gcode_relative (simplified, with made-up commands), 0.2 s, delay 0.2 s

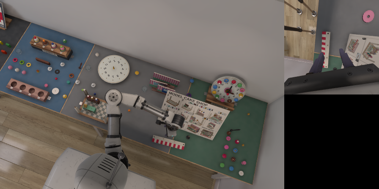R 560 -195 153, -6 13 -99, 92 39 -1, 47. Base. Camera 186 -117 1643, 34 9 -94, 35 -94 3

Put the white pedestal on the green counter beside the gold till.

G91 G1 X-2.0 Y-28.1 Z-0.9 A0.9 B0.1 C-8.1 S46.8
